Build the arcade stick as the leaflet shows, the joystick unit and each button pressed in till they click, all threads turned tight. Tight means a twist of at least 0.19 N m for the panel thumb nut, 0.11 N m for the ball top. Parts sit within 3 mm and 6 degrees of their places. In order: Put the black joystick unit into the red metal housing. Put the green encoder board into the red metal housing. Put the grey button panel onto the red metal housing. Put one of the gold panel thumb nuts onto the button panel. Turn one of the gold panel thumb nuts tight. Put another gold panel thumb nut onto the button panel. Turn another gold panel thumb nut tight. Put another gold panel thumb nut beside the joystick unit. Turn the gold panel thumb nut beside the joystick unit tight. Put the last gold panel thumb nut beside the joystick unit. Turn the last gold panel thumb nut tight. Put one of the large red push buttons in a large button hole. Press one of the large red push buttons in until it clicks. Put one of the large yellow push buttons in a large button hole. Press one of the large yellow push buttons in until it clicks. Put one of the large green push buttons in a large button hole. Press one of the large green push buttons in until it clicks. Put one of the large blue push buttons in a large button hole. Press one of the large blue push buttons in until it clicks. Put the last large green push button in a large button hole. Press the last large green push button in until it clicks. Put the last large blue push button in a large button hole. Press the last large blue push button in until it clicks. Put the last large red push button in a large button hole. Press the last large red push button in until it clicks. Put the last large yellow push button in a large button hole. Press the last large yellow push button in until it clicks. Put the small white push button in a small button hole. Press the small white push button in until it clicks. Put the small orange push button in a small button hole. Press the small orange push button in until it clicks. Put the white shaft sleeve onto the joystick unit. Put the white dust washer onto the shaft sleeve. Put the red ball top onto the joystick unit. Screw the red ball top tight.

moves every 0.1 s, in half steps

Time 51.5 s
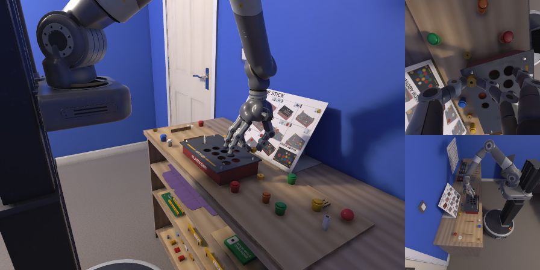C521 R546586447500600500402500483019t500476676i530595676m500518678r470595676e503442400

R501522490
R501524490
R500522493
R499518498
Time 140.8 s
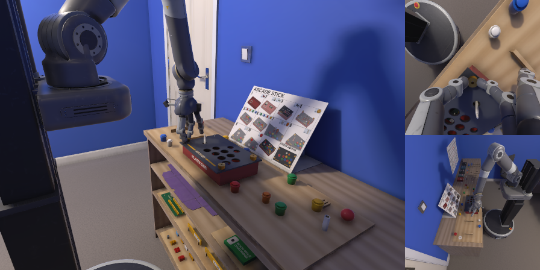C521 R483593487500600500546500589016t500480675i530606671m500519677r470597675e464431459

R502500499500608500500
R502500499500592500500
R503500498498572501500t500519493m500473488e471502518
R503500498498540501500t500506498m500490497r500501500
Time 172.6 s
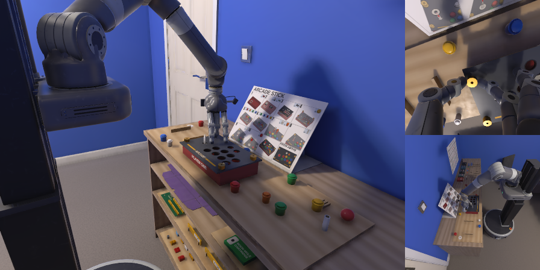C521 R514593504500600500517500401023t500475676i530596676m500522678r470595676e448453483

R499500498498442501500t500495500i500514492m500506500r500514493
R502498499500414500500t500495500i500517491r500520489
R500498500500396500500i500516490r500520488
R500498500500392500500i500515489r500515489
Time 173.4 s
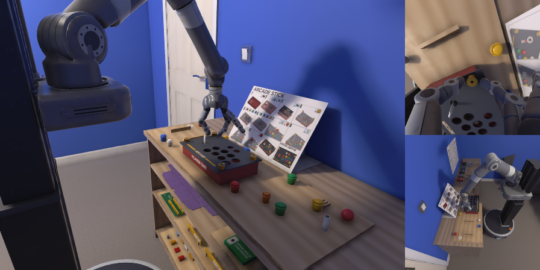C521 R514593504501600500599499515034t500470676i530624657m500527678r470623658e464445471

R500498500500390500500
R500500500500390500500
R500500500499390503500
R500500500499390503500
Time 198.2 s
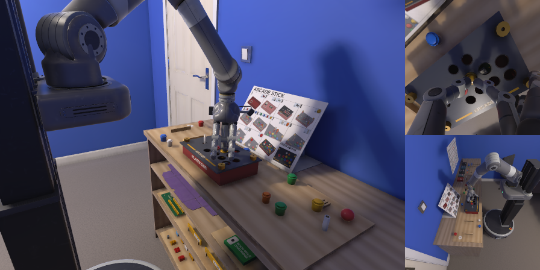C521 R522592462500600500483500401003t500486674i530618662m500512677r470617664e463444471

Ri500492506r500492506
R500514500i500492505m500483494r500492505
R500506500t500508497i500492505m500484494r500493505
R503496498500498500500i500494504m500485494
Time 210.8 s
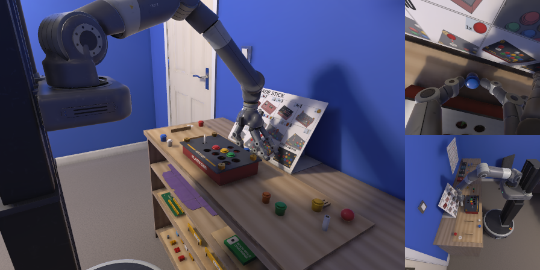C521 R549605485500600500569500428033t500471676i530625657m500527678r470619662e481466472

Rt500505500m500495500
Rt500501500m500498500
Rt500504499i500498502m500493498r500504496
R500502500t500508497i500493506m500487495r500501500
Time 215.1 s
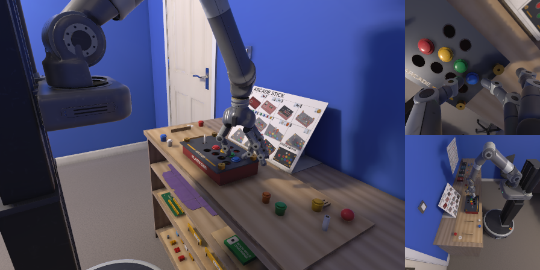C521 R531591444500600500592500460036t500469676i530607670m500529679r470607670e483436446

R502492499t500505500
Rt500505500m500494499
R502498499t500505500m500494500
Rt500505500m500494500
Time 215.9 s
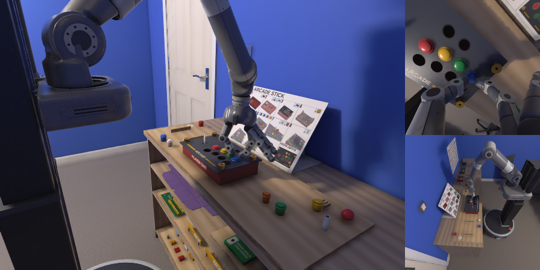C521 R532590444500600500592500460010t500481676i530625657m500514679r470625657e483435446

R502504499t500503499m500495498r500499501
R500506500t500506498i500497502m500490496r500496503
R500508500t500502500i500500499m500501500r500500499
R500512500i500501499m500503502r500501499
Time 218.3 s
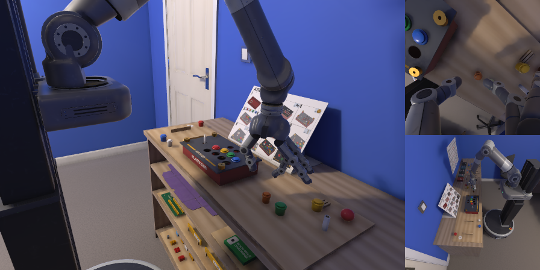C521 R549588407499600500588501453046t500464676i530625657m500534678r470624657e496438426

R538518416499506498500
R534528425499506498500
R525526448
R515520467
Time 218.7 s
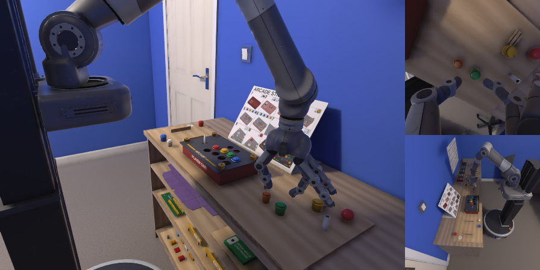C521 R557593391499600500586501449046t500464676i530625657m500534678r470624657e503445417

R506510487499502498500
R501504497
R500500500
hold
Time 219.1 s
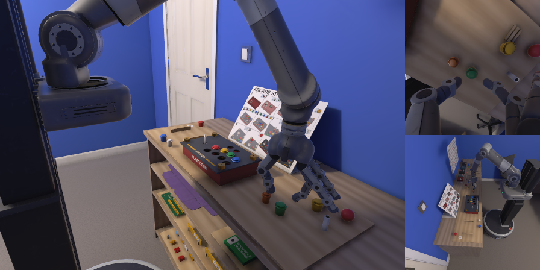C521 R558594389500600500586500449046t500464676i530625657m500534678r470624657e504446416

R500500500
R498508501
R499516503
R501528502
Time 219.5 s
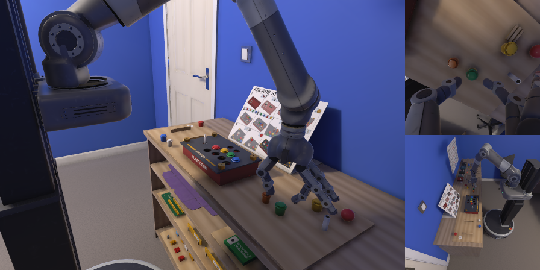C521 R558597390500600500586500449046t500464676i530625657m500534678r470624657e505447416

R501536502
R498538501
R498532501t500504500m500496500
R500520500t500505500m500495500
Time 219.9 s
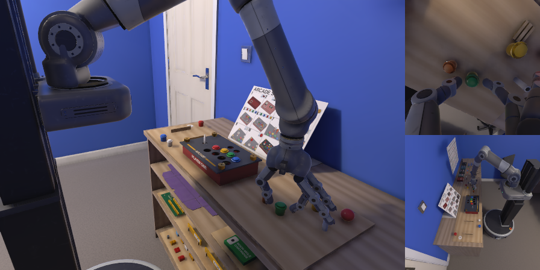C521 R558604390500600500586500449043t500466676i530625657m500532678r470624657e508453415

R500510500500498500500m500495500
R500504500t500505500m500495500
Rt500505500m500495500
R500500500502502499500m500495500
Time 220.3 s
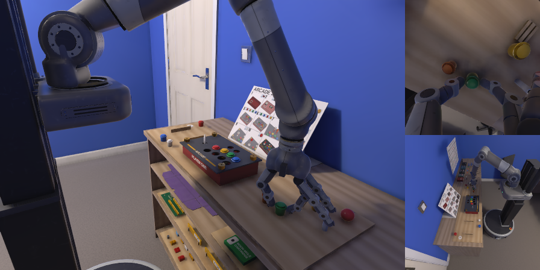C521 R558605390500600500586500449032t500471676i530625657m500526678r470624657e509454415

Rt500505500m500495500
Rt500502499m500497499
Rt500505498i500495504m500492497r500495504
R500498500t500508497i500493506m500486495r500493506
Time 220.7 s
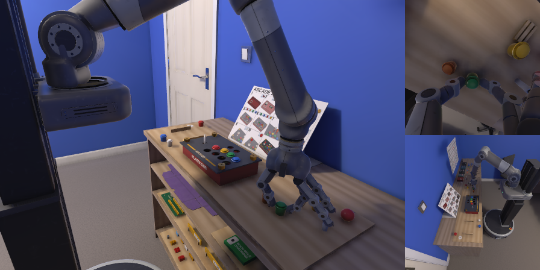C521 R558605390500600500586500449030t500472676i530624658m500525678r470623658e509454414

R497488502t500509497i500493506m500486495r500492506
R495474508500502500500i500492506m500486495r500492506
R488450519498504501500i500492506r500492506
R477432532498508501500i500492506m500486496r500492505
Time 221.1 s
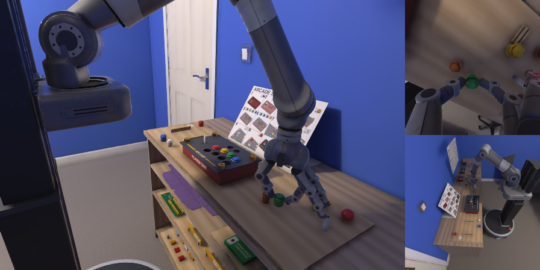C521 R556597393500600500585500447028t500473675i530613667m500524677r470612667e506449416

R466430548500512500500i500492505r500492505
R456442562500516500500i500492505r500492505
R449466578501518502500i500493504r500492505e450462565
R443486588499520503500i500493504r500492505e455476569
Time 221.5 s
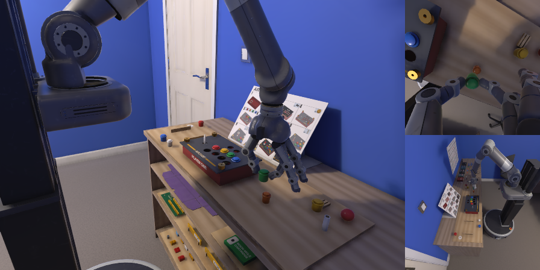C521 R545587407501600501577500436028t500473675i530604672m500524678r470602673e494437427

R437498594498522501500i500494503r500493504e455482565
R435500593498522501500
R436500592501522502500i500496502
R437500594501522502500
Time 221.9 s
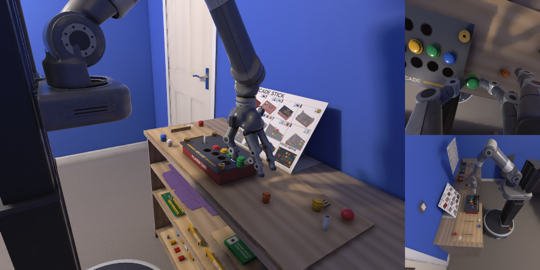C521 R533586425500600500566500425028t500473675i530599675m500524678r470597676e484433441

R436500592500524500500
R435500593500524500500
R435500593501522502500
R437500594501520502500
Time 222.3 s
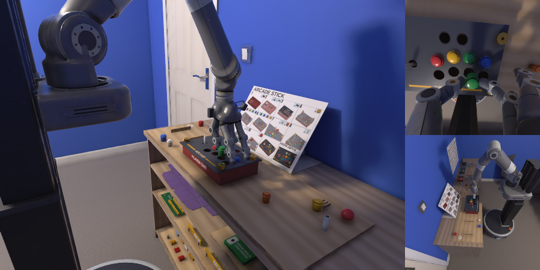C521 R517586449500600500550500413028t500473675i530597676m500524678r470597676e471431453

R440500590500520500500
R445500582500520500500
R457500561501516502500
R473500537501510502500
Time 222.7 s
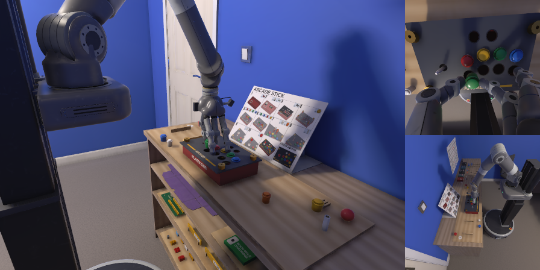C521 R507586464500600500539500408028t500473675i530597676m500524678r470597676e457432463

R490500518
R497500507
hold
hold
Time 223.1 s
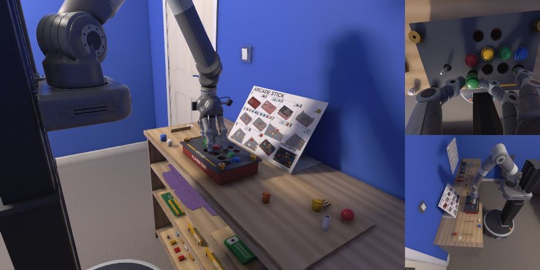C521 R505586466500600500537500407028t500473675i530597676m500524678r470597676e456432465

R501504497
R501510497
R501516497
R501518497
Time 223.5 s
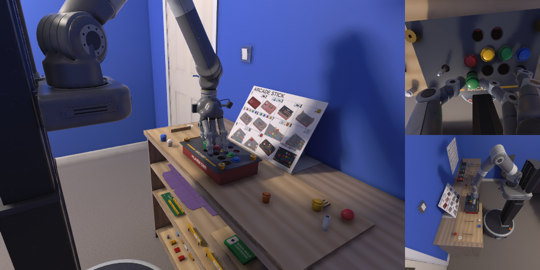C521 R506589465500600500537500407028t500473675i530597676m500524678r470597676e457433465

R500520500
R500518500
R499514498
R500508500
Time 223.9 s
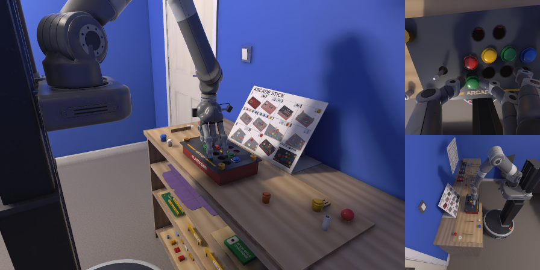C521 R505593465500600500537500407028t500473675i530597676m500524678r470597676e460436466

R500504500
hold
hold
hold
Rt500504499i500499500m500493498
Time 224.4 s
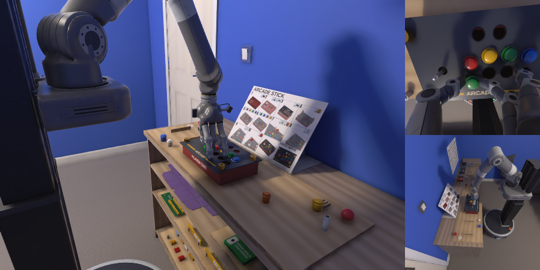C521 R506593465500600500537500407028t500473675i530597676m500524678r470597676e461436466

Rt500501500i500499500m500499500
Rt500498500i500501500m500501500
R500498500499498498500t500497500i500501500m500502500
R500496500t500496500m500503500
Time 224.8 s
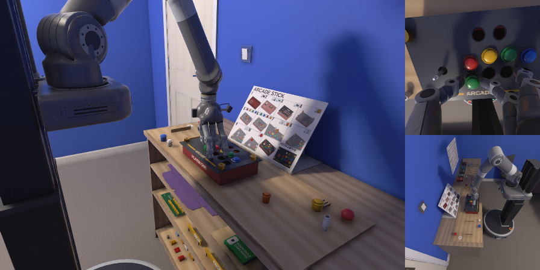C521 R506593465500600500538500407033t500470676i530597676m500526678r470597676e460436466

R500494500
R500492500i500509495m500503500r500509495
R500488500t500504500i500528481m500495500r500528481
R499488498
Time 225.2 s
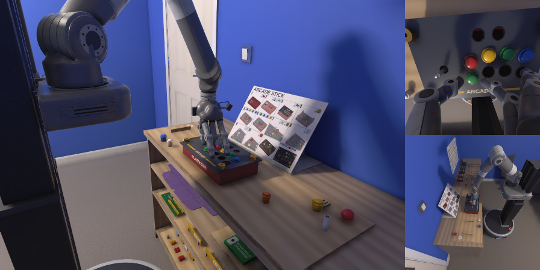C521 R506591465500600500538500407033t500470676i530615665m500526678r470615665e459435466

R501492497
R502496499t500504500m500495500
R502498499t500504500m500495500
Rt500504500m500495500
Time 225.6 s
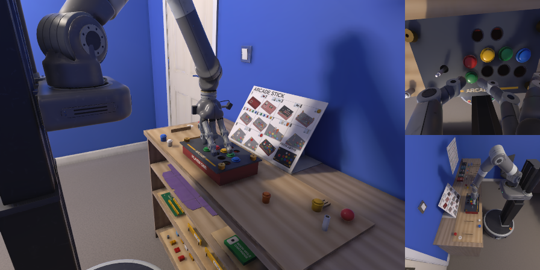C521 R506590465500600500538500407022t500475676i530625657m500520678r470625657e458434465

Rt500504500m500495500
R501500497t500504500m500495500
Rt500504501m500495500
R500502500t500504501m500496500
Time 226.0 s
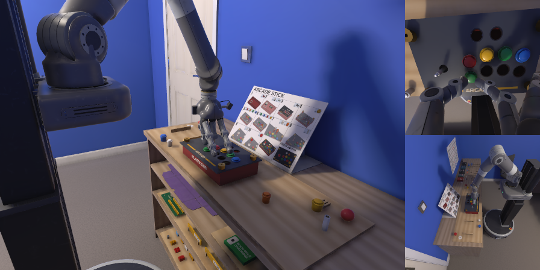C521 R506590465500600500538500407012t500479676i530625657m500514678r470625657e458434465

R500504500t500505500
R500506500t500506500
R502510499t500504499i500499500m500495498r500499500
R502512499t500503500i500500499m500499500r500500499
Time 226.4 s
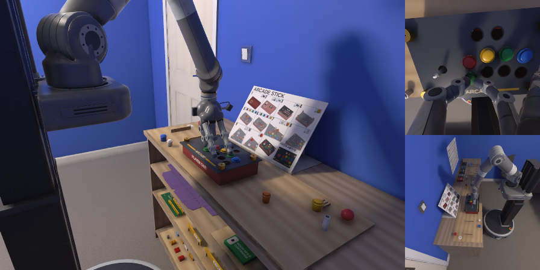C521 R506591465500600500538500408005t500484676i530623658m500512678r470623658e459435465

R499514498i500501499r500501499
R500514500m500501500
R502516499
hold
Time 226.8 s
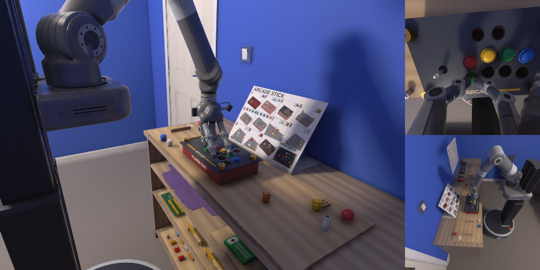C521 R506592465500600501538501407005t500485675i530625656m500513678r470625656e460435465

R501516497
R502516496t500502499i500497502m500495498r500497502
Rt500505498i500493506m500490496r500493506
R502514496t500508497i500493506m500486495r500493506
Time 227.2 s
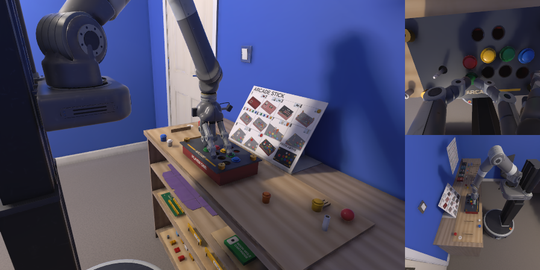C521 R506592465500600501538501407003t500486674i530621660m500512677r470621660e461435465

R501506497t500510496i500492506m500483493r500492506
R497494502498498501500t500511496i500494505m500483493r500494505
R486478515498486501500t500503498i500499501m500492496r500499501
R470462532499470498500t500489501i500506495m500509500r500506496
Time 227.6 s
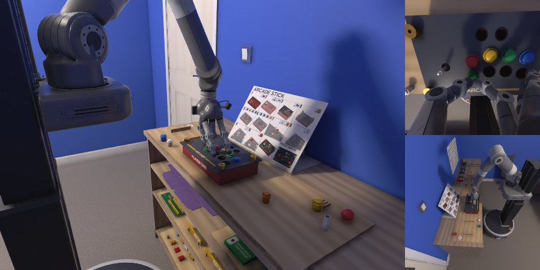C521 R504589467500600500545500411000t500488673i530616665m500508676r470616664e458434465

R449466554499450498500t500479502i500509492m500523502r500509492
R436482571500434500500t500478502i500508493m500524502r500508493
R428494583500424500500m500515501
R424500583500422500500
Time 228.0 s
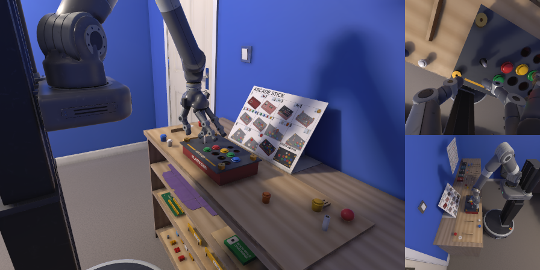C521 R489585483501600500583499445042t500467676i530624657m500532678r470624657e447429465

R422500584500422500500
R423500586501420502500m500501500
R423500586499420503500
R424500583500422500500e459510520
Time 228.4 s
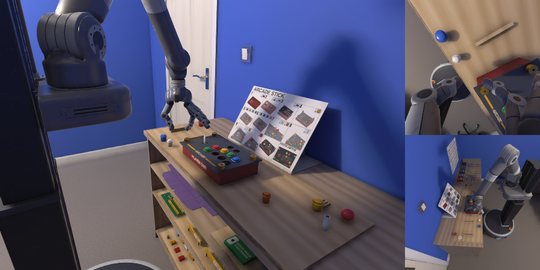C521 R472585502500600500600500503045t500465676i530624657m500533678r470625657e438430468

R424506583500424500500e464516522
R425514580501424502500e475522524
R433528575501430502500e484532531
R441538566501438502500
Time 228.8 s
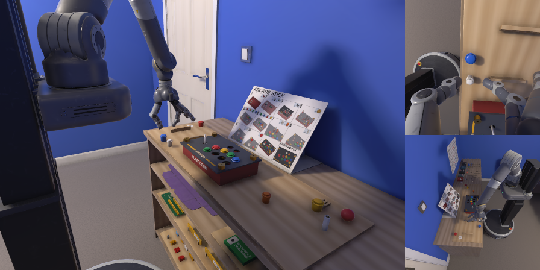C521 R457590519500600499583500556045t500465676i530624657m500533678r470625657e431435474

R456536547501456502500
R474524530503474501500
R489512513503488501500
R497504502
